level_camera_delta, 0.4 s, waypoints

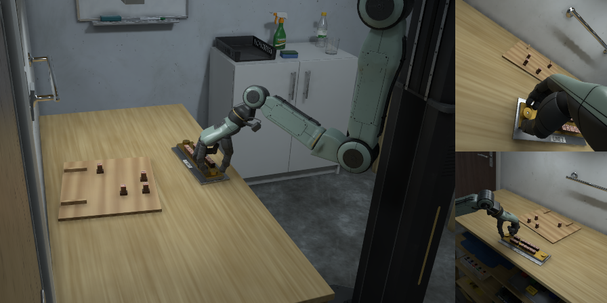R -12 730 1395, 0 100 0, -100 0 -10, 35, tips 19 29 149, 31 84 150, 8 83 150, -14 48 79. Base. Camera 774, 2 43 90, 100 -4 0

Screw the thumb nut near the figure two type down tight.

R519436493500500500510t500495500i500504500m500505500r500500499 B500500500
